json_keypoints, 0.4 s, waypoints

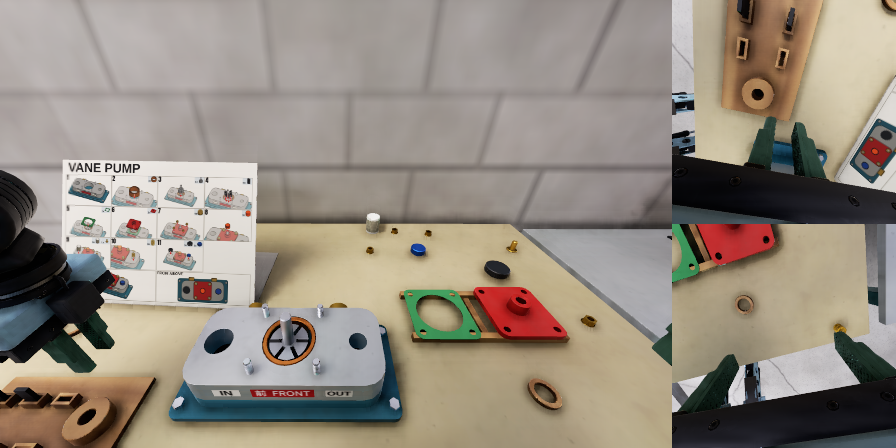R 370 -390 184, 0 -1 -100, -5 -100 1, 110. L 420 320 104, 1 0 -100, 100 0 1, 20. Base. Camera 235 0 409, 86 0 -51, 0 -100 0
{"right": {"points": [370.2, -389.0, 304.0, 373.6, -324.9, 183.6, 366.7, -454.7, 184.4]}, "left": {"points": [419.3, 320.1, 224.1, 439.8, 319.6, 104.2, 400.0, 319.5, 104.0]}, "base": [0.0, 0.0, 0.000]}

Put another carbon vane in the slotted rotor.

{"right": {"points": [370.3, -388.9, 304.0, 373.7, -324.9, 183.6, 366.7, -454.7, 184.5]}, "left": {"points": [401.0, 432.2, 197.3, 421.3, 431.7, 77.4, 381.5, 432.0, 77.2]}, "base": [0.1, 0.0, 0.000]}
